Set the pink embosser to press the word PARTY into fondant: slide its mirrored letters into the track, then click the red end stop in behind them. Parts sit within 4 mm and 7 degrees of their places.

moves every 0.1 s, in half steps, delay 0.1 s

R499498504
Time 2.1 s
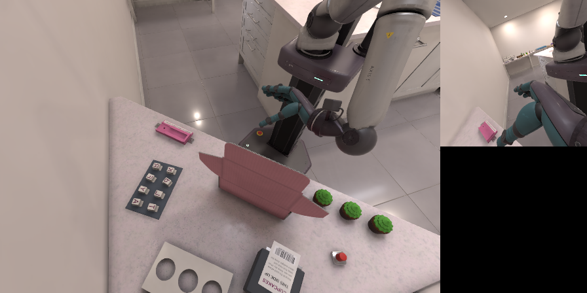C556 R531604356414546523514478597096t515488623i521606624m504606625r487607622l472604602e591526375

Rm500498500
Ri498500500m500481499r500489501l500498501
Ri496500500m500456485r500458494l502476507
Ri495500500m502444462r502436467l506446496
Rm502457456r503448447l507438468
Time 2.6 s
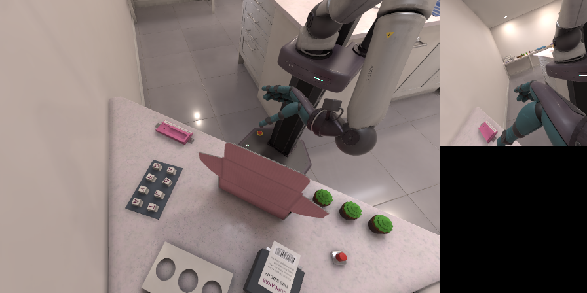C556 R531604356414546523514478597081t515488623i518606624m504563610r488564615l474579609e591526375

Ri498500500m502481468r502475456l504461454
Rl502488462
Rm500499494
Rm500500495r500501495l501500494
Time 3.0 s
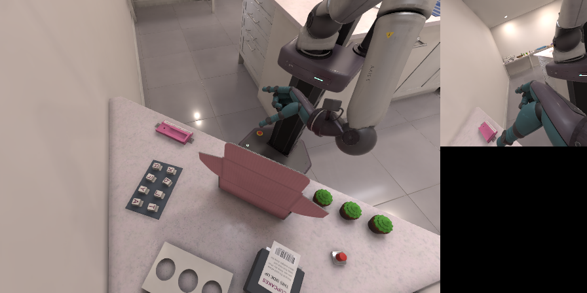C556 R531604356414546523514478597072t515488623i516605624m506543578r490539571l479539562e591526375

R500496502l500500498
R500486502e500488498
R500472502e500474498
R501458504e500460498
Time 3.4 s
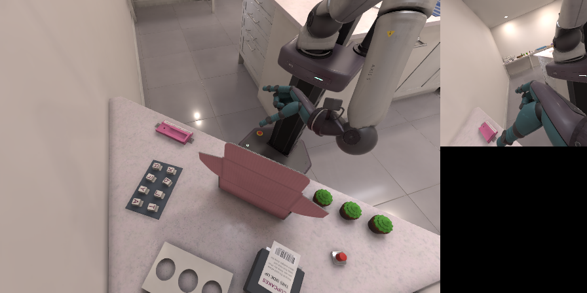C556 R531601355414546523514478597072t515488623i516605624m506544574r490540567l478539560e591523375

R501448504e500450502
R499438504e501444504
R499438504e499444504
R499442504e500448502
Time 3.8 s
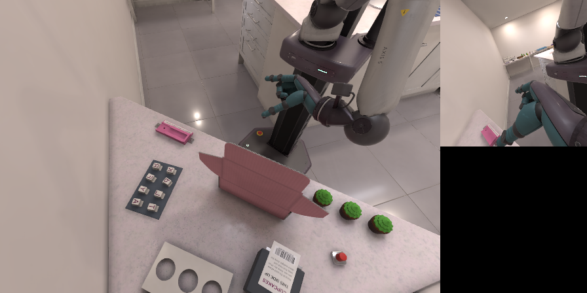C556 R531591356414546523514478597072t515488623i516605624m506544574r490540567l478539560e591514376

R500450502e500452498
R500448502e500452498
R500450502e500452498
R501450504e500452498
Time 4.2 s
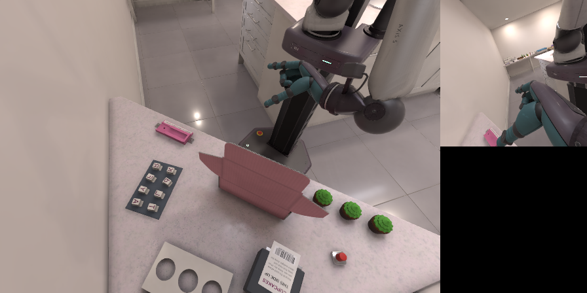C556 R531582355414546523514478597072t515488623i516605624m506544574r490540567l478539560e591505376

R499450504e500452498
R499448504e500450498
R499448504e500450498
R499448504e500450498
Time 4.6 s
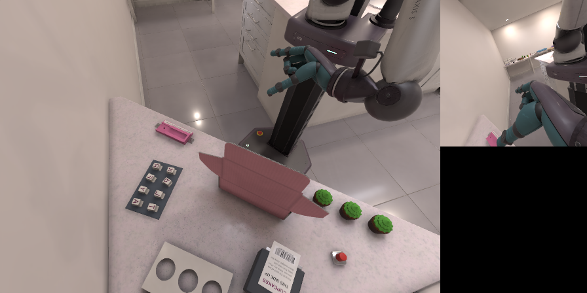C556 R531572355414546523514478597072t515488623i516605624m506544574r490540567l478539560e591496376

R501448504e500450498
R499450504e500452498
R499458504e499456494
R499472504e500468492
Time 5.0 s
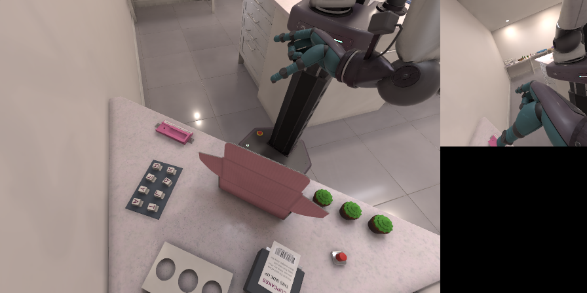C556 R531564356414546523514478597072t515488623i516605624m506544574r490540567l478539560e591487375

hold
hold
hold
hold
B501500500
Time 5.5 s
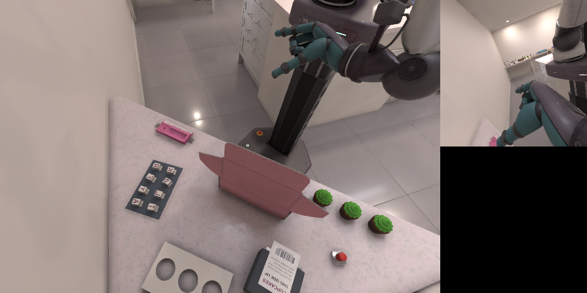C556 R531563356414546523514478597072t515488623i516605624m506544574r490540567l478539560e590485375

B507497498
R500498502 B517493495
B527488492
B537484489
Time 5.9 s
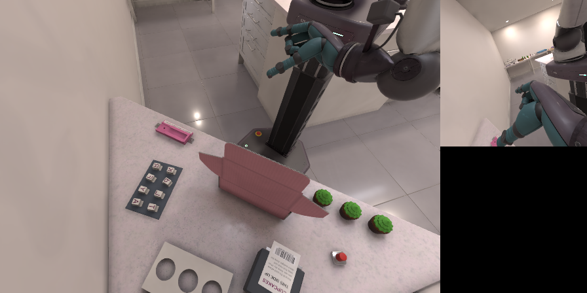C556 R524563354414546524515478596072t515488623i516605624m506544574r490540567l478539560e583485372

B545480486
B551478484
B555476483
B558474482
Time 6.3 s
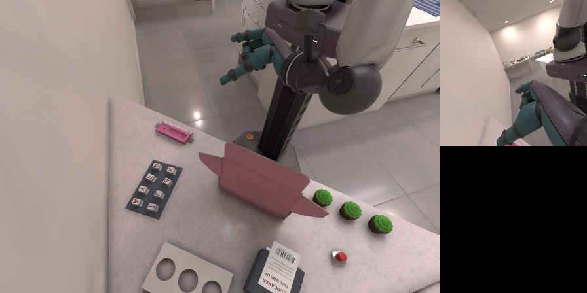C556 R493563346416546529521478595072t515488623i516605624m506544574r490540567l478539560e558485363

B559473482
B559474482
B556475482
B552477483
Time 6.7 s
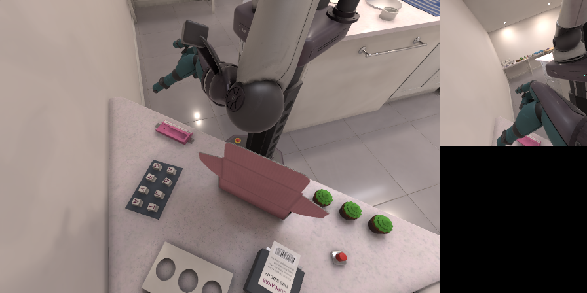C556 R465563341417546533525478594072t515488623i516605624m506544574r490540567l478539560e527485354

B546480486
B539484488
B530487491
B520491494
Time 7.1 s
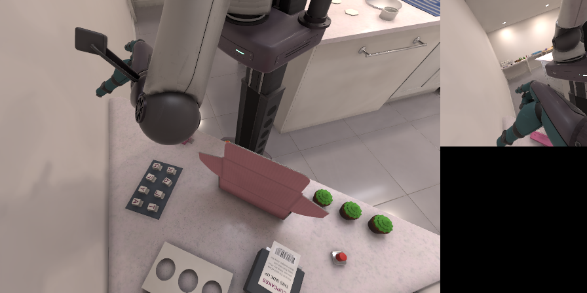C556 R443563338419546536529478593072t515488623i516605624m506544574r490540567l478539560e506485348

B510496497
hold
hold
hold
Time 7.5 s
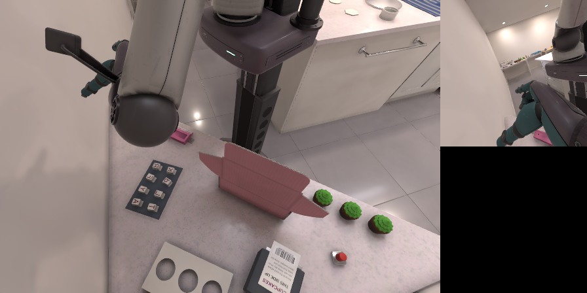C556 R442563338419546536529478593072t515488623i516605624m506544574r490540567l478539560e503485348

hold
hold
hold
hold
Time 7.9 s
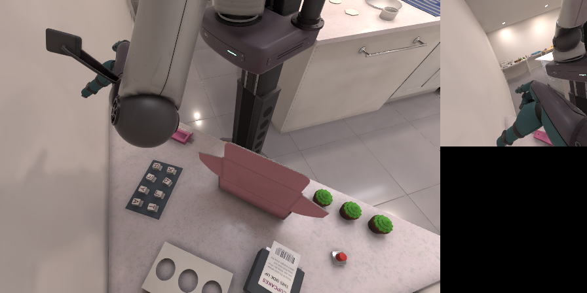C556 R441563338419546536529478593072t515488623i516605624m506544574r490540567l478539560e503485347

R501500504498502502500t500501500i500499500
R501504504492510509500t500512501i499489501
R503510505484518517500
R505516507477526522500t500515501i500485501
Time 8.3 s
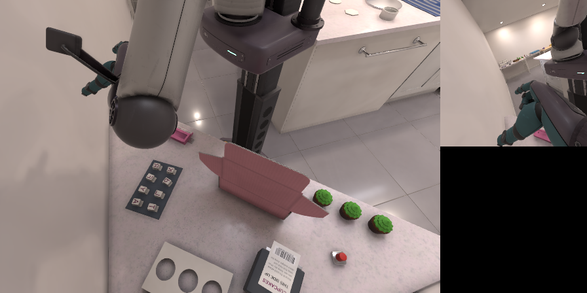C556 R441564338419543539537486592056t515499624i515595625m506544574r490540567l478539560e502486347

R507520507475528526500t500513500i500486500
R507522507475528526500t500514500i500487500
R509524508475526526500t500513500i500488500
R509526508473526523500t500512500i500487500
